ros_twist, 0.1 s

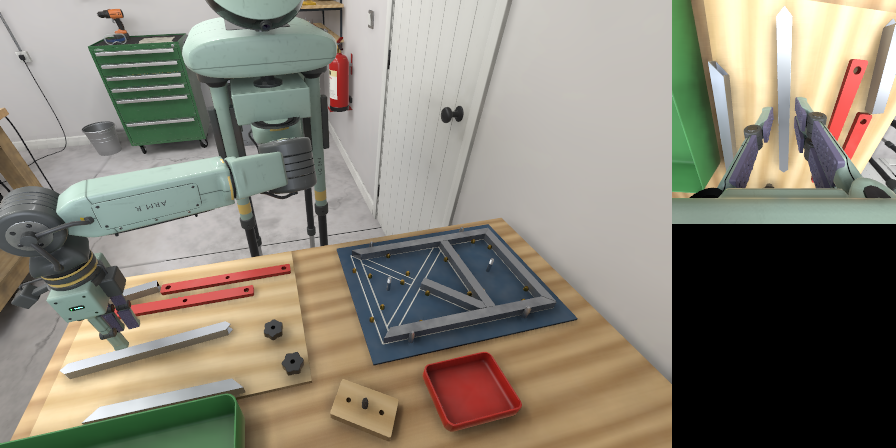R 679 -356 940, 0 0 -100, -100 -3 0, 27. Base. Camera 1090 -77 1428, -75 21 -63, 28 96 -2

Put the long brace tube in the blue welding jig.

twist: {linear: {x: 0.000, y: 0.013, z: -0.151}, angular: {x: 0.00, y: 0.00, z: 0.00}}
gripper: {position: 0.027}
cmd_vel: {linear: {x: 0.000, y: 0.000}, angular: {z: 0.00}}
